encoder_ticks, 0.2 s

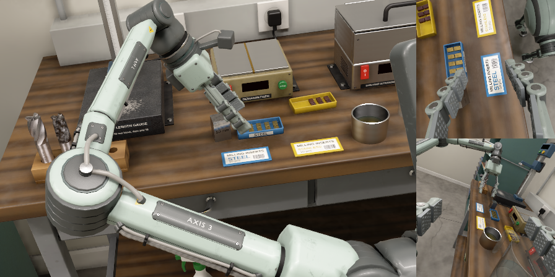R joints 46 31 14 126 -65 85 -16, 391 -120 221, 13 99 -7, 98 -11 19, 116. L joints -26 115 42 92 -38 88 -68, 494 309 102, 5 -52 -85, -100 -3 -4, 60. Torso joints 240. Camera -319 373 627, 82 0 -58, -8 -99 -11
2566,2403,2205,3486,1310,3016,1862,116,1750,3356,2524,3096,1615,3046,1277,60,240

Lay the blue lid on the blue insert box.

2566,2402,2205,3485,1310,3016,1862,116,1717,3380,2509,3096,1601,3039,1251,60,240
